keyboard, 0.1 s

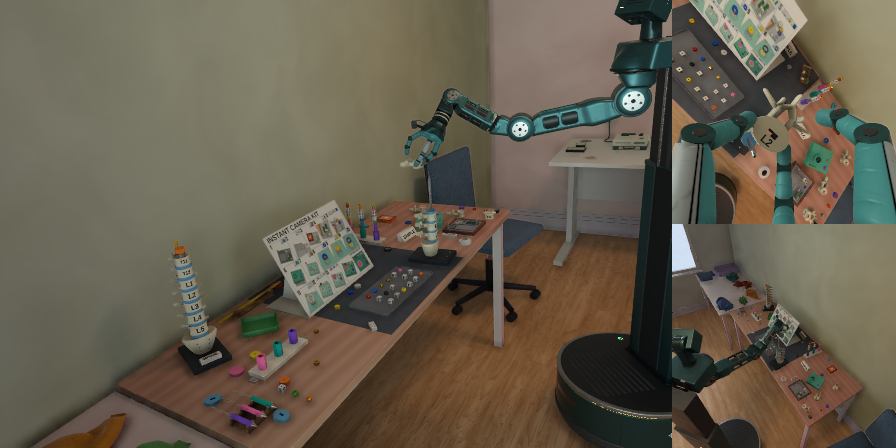R 254 441 1860, -52 83 19, 22 -8 97, 61, tips 0 -45 153, 43 25 153, -18 10 154. Base. Camera 841, -4 33 94, 99 12 0

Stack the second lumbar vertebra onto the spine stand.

> d10 s2 x15
